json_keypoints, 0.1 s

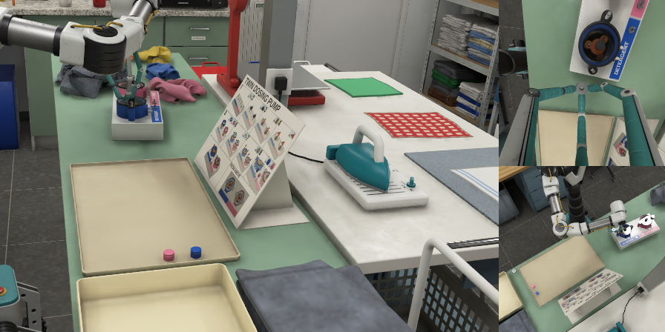R 505 -60 156, 0 -1 -100, 84 -54 0, 18, tips 0 -19 199, 18 9 199, -5 3 199. Base. Camera 24 -1851 752, 42 82 -40, 90 -43 7
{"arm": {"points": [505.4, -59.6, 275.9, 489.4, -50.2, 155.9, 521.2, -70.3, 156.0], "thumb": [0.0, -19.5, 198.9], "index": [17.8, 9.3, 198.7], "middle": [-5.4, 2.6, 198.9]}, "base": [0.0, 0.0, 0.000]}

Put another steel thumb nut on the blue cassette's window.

{"arm": {"points": [531.8, 5.4, 278.3, 522.2, 10.5, 158.3, 543.1, 1.5, 158.4], "thumb": [0.0, -14.2, 197.2], "index": [10.8, 4.6, 196.6], "middle": [0.0, -0.4, 196.9]}}
